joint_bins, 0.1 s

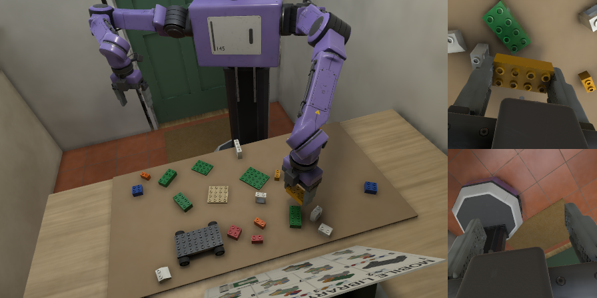R joints 146 80 40 125 -44 -110 76, 399 -332 179, 0 0 -100, 0 -100 0, 94. L joints 108 15 31 48 -14 -81 -9, 662 260 90, 0 0 -100, -69 -73 0, 62. Torso joints 700. Base. Camera 1141 209 754, -67 -21 -71, -20 97 -10

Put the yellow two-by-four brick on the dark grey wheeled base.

128 127 128 127 128 129 128 255 127 128 128 127 128 127 128 143 128 122 128 121
